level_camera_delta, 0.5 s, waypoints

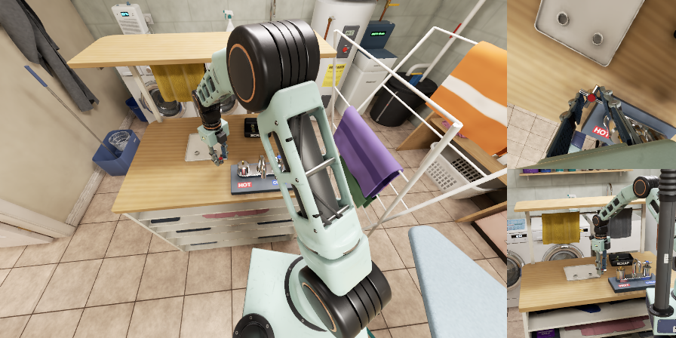R -144 562 483, 0 100 1, 66 -1 75, 37. Camera 647, 0 80 60, 100 0 0

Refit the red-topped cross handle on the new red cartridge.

R577434470499499500491
